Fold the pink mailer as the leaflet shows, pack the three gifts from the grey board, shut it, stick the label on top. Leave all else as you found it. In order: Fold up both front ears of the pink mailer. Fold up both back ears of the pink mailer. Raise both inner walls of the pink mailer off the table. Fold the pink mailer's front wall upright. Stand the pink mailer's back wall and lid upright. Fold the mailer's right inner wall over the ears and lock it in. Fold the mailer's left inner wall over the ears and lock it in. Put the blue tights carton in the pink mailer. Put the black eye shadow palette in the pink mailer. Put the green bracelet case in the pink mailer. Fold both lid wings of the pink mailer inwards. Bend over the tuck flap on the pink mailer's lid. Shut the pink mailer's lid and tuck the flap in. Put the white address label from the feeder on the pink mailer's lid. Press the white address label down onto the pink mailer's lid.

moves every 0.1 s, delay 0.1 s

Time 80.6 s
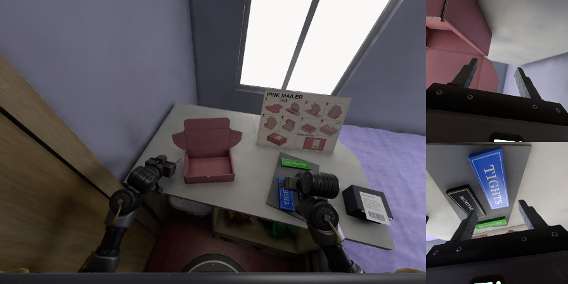C548 R581657325509591539402500522079e590642237 L453653360523556580404500528072e419644246 E500549

R500541502500500500497
R500544501
R500534501501500499497
R500521500
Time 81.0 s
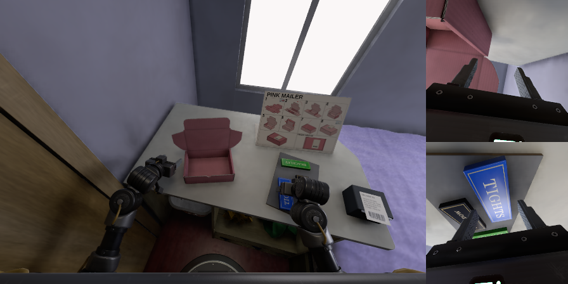C548 R581670326509592539402500522073e581644233 L453653360523556579404500528072e419644246 E500549

R500513500500501500497
hold
R501501500500500500500
hold
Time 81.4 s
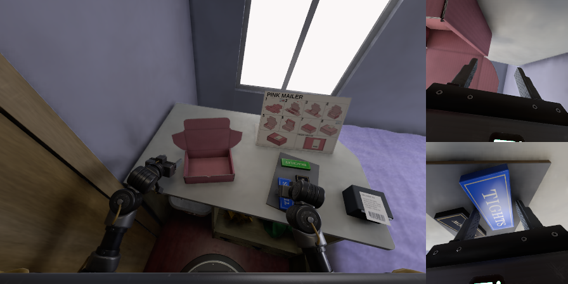C548 R581675326509591539403500523070e575645231 L453653360523556580404500528072e419644246 E500549

R500500500500500500497
R499500500500500500497
R500500500500500500497
hold
